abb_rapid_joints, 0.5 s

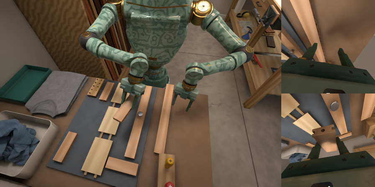R joints 92 14 -92 91 85 -110 131, 588 -56 972, 54 -18 -82, 31 95 0, 50. L joints 67 51 -72 115 83 -91 70, 498 208 892, 34 -12 -93, 32 95 0, 70. Torso joints 313. Base. Camera 943 101 1569, -58 -15 -80, -20 98 -3
T_ROB_R: MoveAbsJ [92.3,14.5,-91.6,90.6,85.2,-110.1,131.0], vmax, fine, tool0;
T_ROB_R: g_MoveTo 49.8;
T_ROB_L: MoveAbsJ [66.9,51.5,-71.8,115.2,82.8,-91.0,69.9], vmax, fine, tool0;
T_ROB_L: g_MoveTo 69.6;
Set_torso [313.1];
Set_base [0.0,0.0,0.0];

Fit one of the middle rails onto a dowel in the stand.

T_ROB_R: MoveAbsJ [92.4,14.4,-91.6,90.8,85.3,-110.3,131.2], vmax, fine, tool0;
T_ROB_R: g_MoveTo 39.6;
T_ROB_L: MoveAbsJ [66.8,51.6,-71.7,115.4,82.7,-90.9,69.9], vmax, fine, tool0;
Set_base [-17.4,-14.0,-15.0];
